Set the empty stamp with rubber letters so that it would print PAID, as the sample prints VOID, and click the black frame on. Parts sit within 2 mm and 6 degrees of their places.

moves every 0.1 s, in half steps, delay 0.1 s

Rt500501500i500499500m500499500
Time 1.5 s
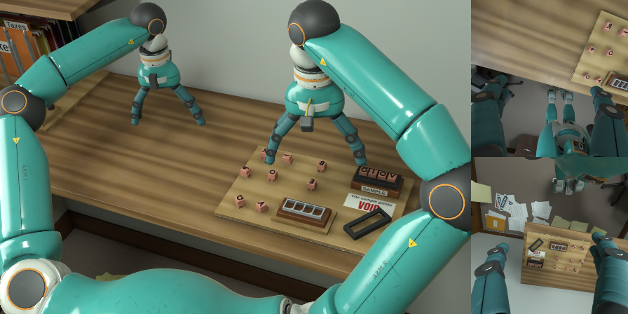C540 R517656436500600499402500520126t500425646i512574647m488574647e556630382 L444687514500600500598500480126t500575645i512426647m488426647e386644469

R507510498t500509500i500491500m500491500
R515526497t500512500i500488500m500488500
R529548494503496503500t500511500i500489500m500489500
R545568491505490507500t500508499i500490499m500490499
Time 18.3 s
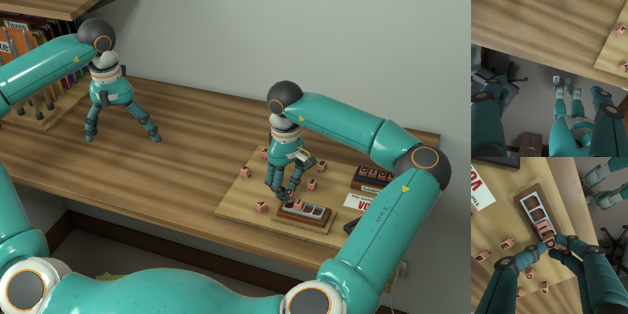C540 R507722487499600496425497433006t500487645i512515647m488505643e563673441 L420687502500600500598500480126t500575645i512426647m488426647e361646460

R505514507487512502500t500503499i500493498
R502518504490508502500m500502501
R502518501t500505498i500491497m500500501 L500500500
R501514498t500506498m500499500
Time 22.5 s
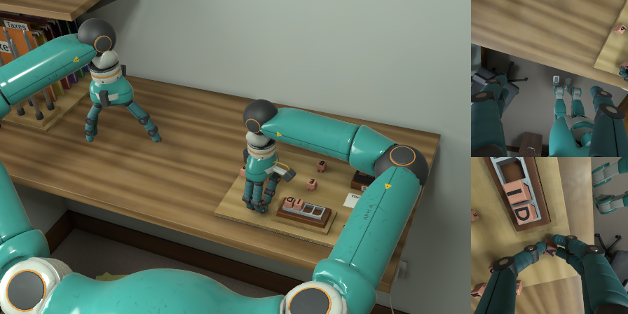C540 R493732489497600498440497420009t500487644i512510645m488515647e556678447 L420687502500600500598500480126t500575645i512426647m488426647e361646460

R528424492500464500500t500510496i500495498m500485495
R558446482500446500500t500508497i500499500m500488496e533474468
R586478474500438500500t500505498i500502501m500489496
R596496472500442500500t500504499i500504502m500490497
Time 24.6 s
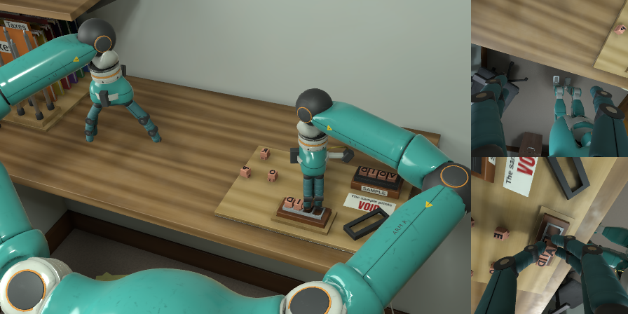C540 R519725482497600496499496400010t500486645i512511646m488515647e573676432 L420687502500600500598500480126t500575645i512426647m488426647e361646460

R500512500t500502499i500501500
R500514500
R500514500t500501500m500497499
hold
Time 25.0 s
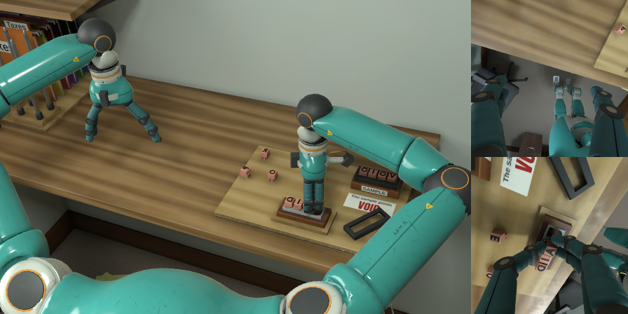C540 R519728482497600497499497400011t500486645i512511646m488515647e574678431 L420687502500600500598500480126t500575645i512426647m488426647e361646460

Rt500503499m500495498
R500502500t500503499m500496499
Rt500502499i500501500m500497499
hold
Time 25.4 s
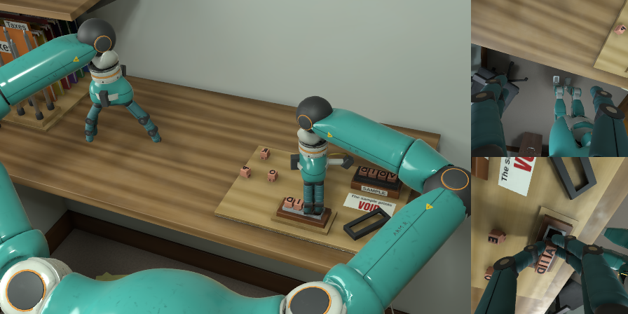C540 R519729482497600497499497400011t500485646i512512646m488515647e574678431 L420687502500600500598500480126t500575645i512426647m488426647e361646460

hold
Rt500501500m500498500
R500504500t500501500i500499500m500500501
R500502500t500499500i500501500m500502500
R500500500t500497500i500503500m500503500
R500490500t500496500i500505500m500505500
R499476502500498500500t500491500i500509500m500509500
R490460512500492500500i500509501
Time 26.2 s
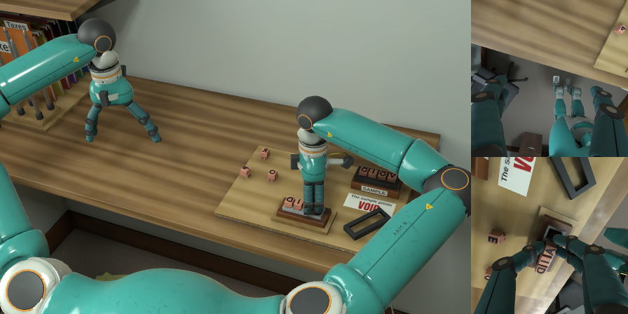C540 R519728482497600497499496400016t500483646i512514646m488517647e574678431 L420687502500600500598500480126t500575645i512426647m488426647e361646460

R476452527500484500500m500505500
R458466548500468500500
R442486566500450500500i500502500
R436498574501436498500
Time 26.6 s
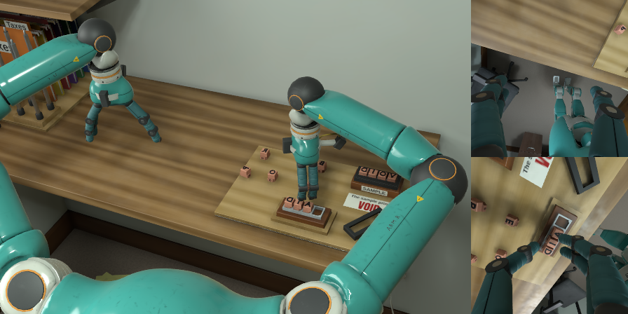C540 R514720488497600496513496401031t500475646i512523647m488524647e567675438 L420687502499600500598500480126t500575645i512426647m488426647e361646460

R437500575501428498500
R436500574501426498500
R436500574504424498500
R434500576506426500500
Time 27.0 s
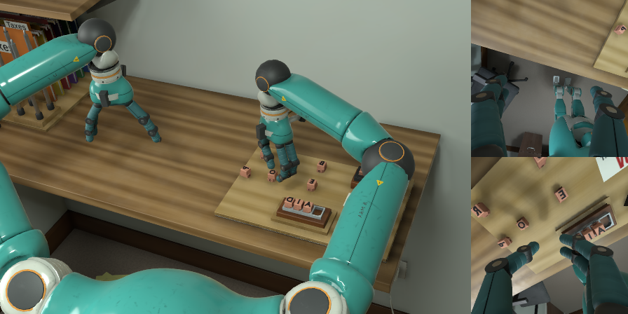C540 R502719502499600494554496416032t500475646i512524646m488524647e548676452 L420687502499600500598501480126t500575645i512426647m488426647e361646460

R439504574503434500500
R446516565503446500500
R458532551503458500500
R475534532503476500500
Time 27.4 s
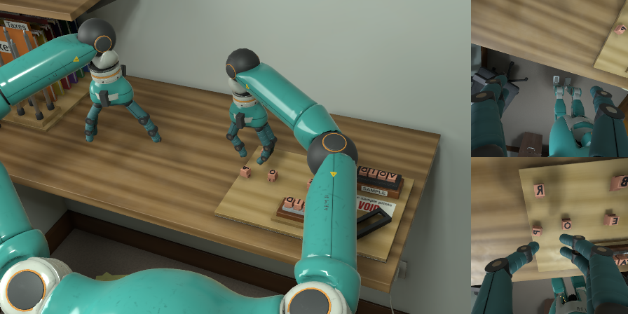C540 R488720518502600496589496454032t500475646i512524646m488524647e524677459 L420687502499600500598501480126t500575645i512426647m488426647e361646460

R491530513503490500500
R500518503
R500506500
hold
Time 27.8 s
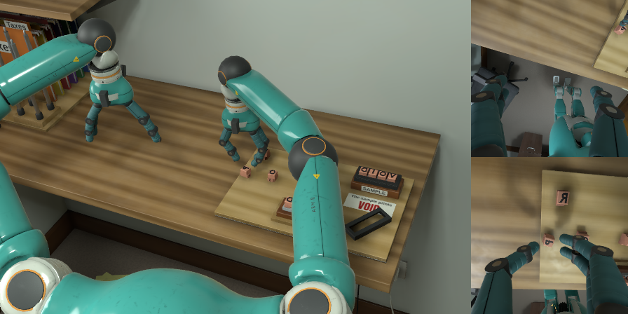C540 R483727523503600497595497469032t500475646i512524646m488524647e518680461 L420687502499600500598500480126t500575645i512426647m488426647e361646460

hold
hold
hold
R500520500500496500500t500506500i500492500m500491500
R499540502500494500500i500490500m500489500
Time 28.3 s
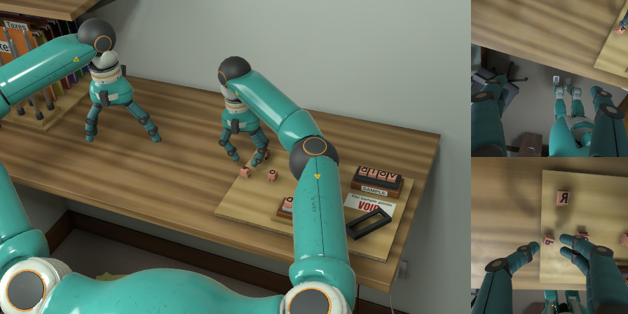C540 R483727523502600498595497469032t500475646i512524646m488524647e519680461 L420687502500600500598500480126t500575645i512426647m488426647e361646460

R499538502500496500500t500506500i500495500m500494500
R500520500t500506500i500495500m500495500
Rt500502499i500499499m500498499
R500502500t500507498i500494499m500493498
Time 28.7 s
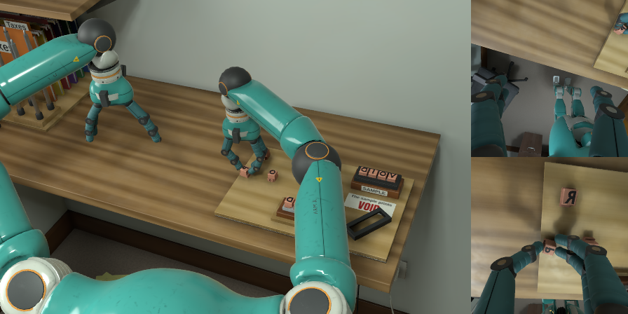C540 R483734524503600497596497471016t500483646i512516647m488515647e520683461 L420687502500600500598500480126t500575645i512426647m488426647e361646460

Rt500503499i500498500m500497499
R500498500t500509497i500495498m500494498
R500482500t500513495i500492497m500489496
R501462498500502500500t500514494i500491496m500487495
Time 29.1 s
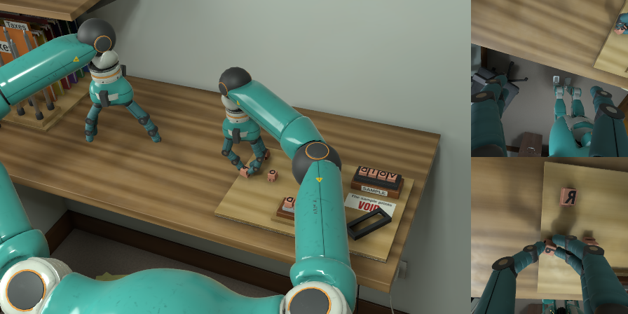C540 R483734524503600498596497471012t500485645i512512646m488514647e520683461 L420687502500600500598500480126t500575645i512426647m488426647e361646460

R507438492500514500500t500512495i500494498
R517426480500532500500t500509497i500498500m500488496
R540446457500546500500t500506498i500501501m500489496
R561474436500558500500t500504499i500503502m500490497
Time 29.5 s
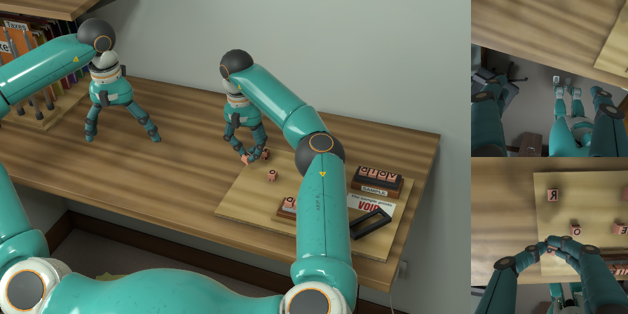C540 R486720521502600498590497456005t500488644i512505643m488515647e521677460 L420687502500600500598500480126t500575645i512426647m488426647e361646460

R571494424499566502500t500502499i500504501m500492497e622492463
R572500423497570500500t500501500i500505502m500493498
R571502421497574500500t500501500i500505502m500494498
R571502421497574500500t500501499m500495498
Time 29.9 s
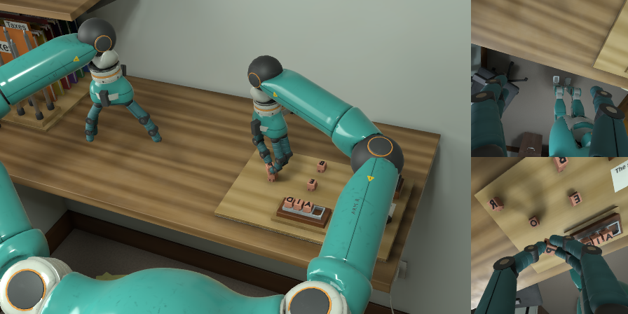C540 R499718507501600497563497423008t500486645i512508644m488515647e546675452 L421687502500600500598500480126t500575645i512426647m488426647e361646460

R574502421497570500500t500501500i500503501
R572502423499564502500m500496499
R566504427499554502500t500502499i500501500m500496499
R558508436497540500500t500504499m500495499
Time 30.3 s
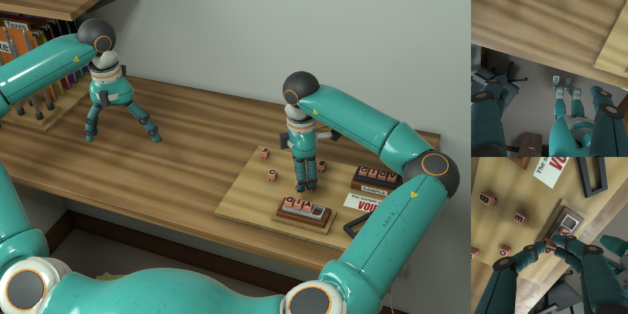C540 R515719490500600497516498401012t500484646i512512646m488514647e566675438 L420687502500600500598500480126t500575645i512426647m488426647e361646460

R540518457497524500500i500499500
R518522479497510500500
R507516492t500503499
Rt500502499m500496499
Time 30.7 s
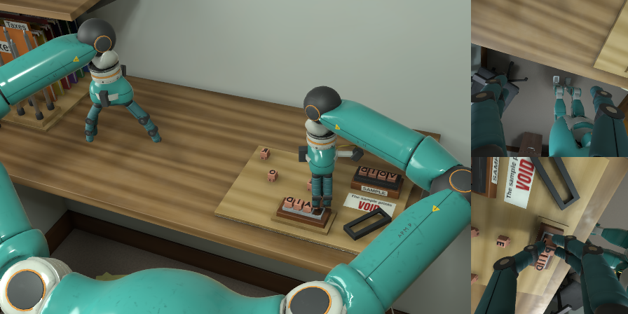C540 R524722480499600497496497400011t500485646i512512646m488514647e576675428 L420687502500600500598500480126t500575645i512426647m488426647e361646460

Ri500501500
Rt500501499
hold
Rm500497499
Rt500503499m500496498
Rt500504499i500499500m500495498
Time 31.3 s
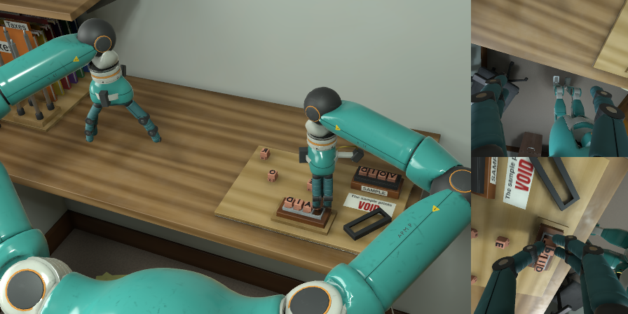C540 R524722480499600496496496400012t500484646i512512646m488514647e576676428 L420687502500600500598500480126t500575645i512426647m488426647e361646460

Rt500505498i500498499
R500506500495496503500t500506498m500494498
R498514499492494506500
R500518500493494505500t500505499
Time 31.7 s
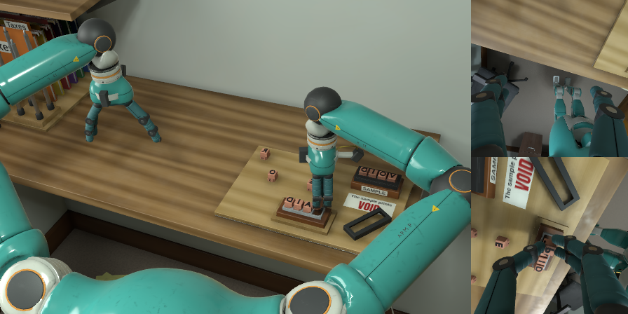C540 R524723480498600495497495400011t500485645i512511646m488514647e576676429 L420687502500600500598500480126t500575645i512426647m488426647e361646460

R500516500
R500514500
R500514500t500503498m500495498
R500514500t500503499i500501501
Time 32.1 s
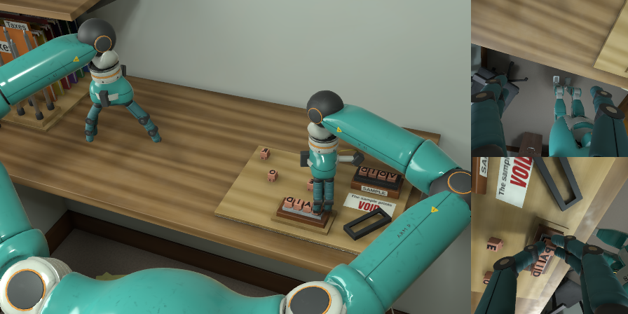C540 R524726479496600491500491400010t500485646i512511645m488514647e576678429 L420687502500600500598500480126t500575645i512426647m488426647e361646460

R500514500t500502499m500496499
R500514500t500504499m500495499
Rt500506498i500498499m500494499
hold
